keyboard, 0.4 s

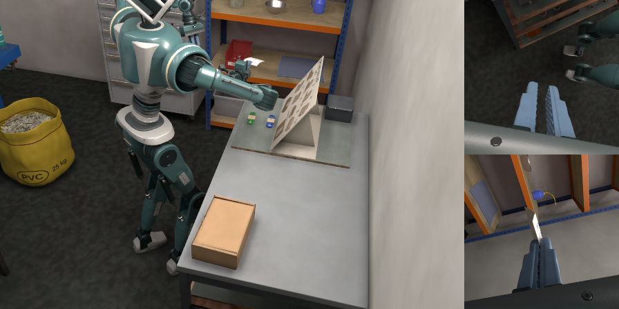R 114 990 1897, 42 0 91, 1 -100 0, 0. L -139 964 1974, 23 93 -30, -78 -1 -62, 12. Base. Camera 1174, 2 63 77, 100 -3 0

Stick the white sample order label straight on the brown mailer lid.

R> x1 B -62 -9 -13.7
